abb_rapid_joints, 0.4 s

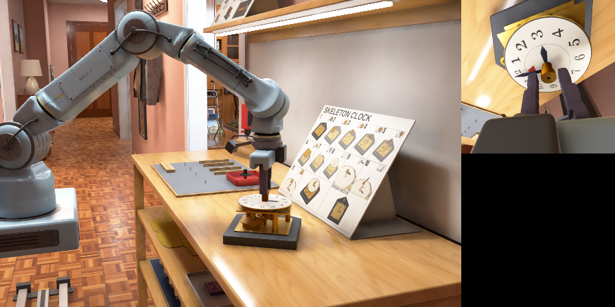R joints 22 46 -10 78 -9 66 -16, 598 -283 113, 1 0 -100, -59 -81 0, 26. Torso joints 503. Base. Camera 180 -1253 387, 32 93 -19, 95 -32 0
MoveAbsJ [21.9,45.6,-10.2,78.5,-9.1,65.9,-16.0], vmax, fine, tool0;
g_MoveTo 25.8;
Set_torso [503.3];
Set_base [0.0,0.0,0.0];

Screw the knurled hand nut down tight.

MoveAbsJ [30.0,44.0,3.1,81.2,-20.1,63.8,-59.2], vmax, fine, tool0;
Set_base [0.0,0.1,0.0];
